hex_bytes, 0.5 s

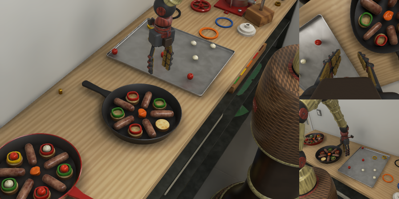R 117 1130 1401, 1 100 -1, -84 0 -54, 62. Base. Camera 1226, 5 68 73, 100 -7 0

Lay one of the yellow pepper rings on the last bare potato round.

2D75128017F5801AF887C800800800
